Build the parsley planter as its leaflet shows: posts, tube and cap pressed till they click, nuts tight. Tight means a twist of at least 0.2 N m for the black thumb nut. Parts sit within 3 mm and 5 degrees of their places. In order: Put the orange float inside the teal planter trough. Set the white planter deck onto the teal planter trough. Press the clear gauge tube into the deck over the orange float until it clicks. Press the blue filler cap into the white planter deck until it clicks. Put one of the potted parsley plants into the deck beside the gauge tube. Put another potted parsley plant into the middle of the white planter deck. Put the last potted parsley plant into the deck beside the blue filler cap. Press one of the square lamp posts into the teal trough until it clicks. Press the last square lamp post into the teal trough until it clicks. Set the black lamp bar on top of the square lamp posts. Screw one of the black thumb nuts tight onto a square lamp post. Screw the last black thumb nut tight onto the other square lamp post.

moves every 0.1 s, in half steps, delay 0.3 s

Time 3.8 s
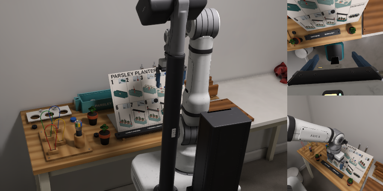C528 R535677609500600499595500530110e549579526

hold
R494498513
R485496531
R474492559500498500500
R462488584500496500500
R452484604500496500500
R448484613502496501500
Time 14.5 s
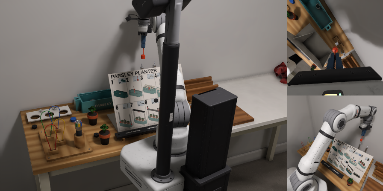C528 R501667705500600501519499598004e521602614

R396574479499542502500
R396574479502542501500
R398574480502542501500
R398574480502542501500
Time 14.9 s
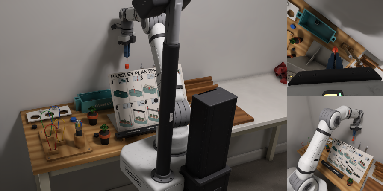C528 R479680699500600500549500587004e511603613

R397574482499542502500
R397572482499542502500
R401574480500542503500
R417574483502534501500
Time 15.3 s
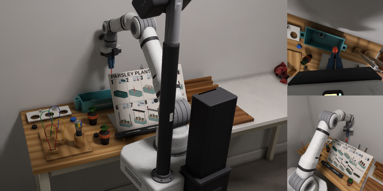C528 R457696694501600500573499568004e500610615

R437572488502526501500
R464562493500516500500
R484544497
R498522499
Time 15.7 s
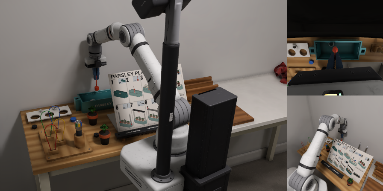C528 R437711690501600500590500545004e488621618

hold
hold
hold
R503510503
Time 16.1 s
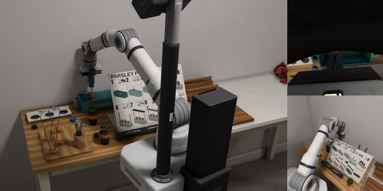C528 R432721689501600500592499538004e484627620

R505522504
R505526504
R503522503
R500522500
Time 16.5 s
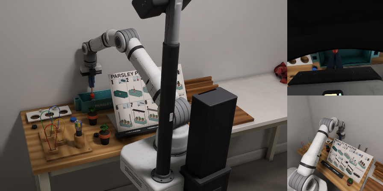C528 R432722689501600500592499538004e484627620

R500524500502500501500
R500524500
R500520500
R500512500
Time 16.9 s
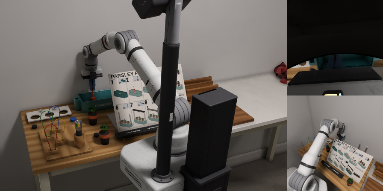C528 R433727690501600500592499538004e483629622

hold
hold
R500502500500500500522
hold
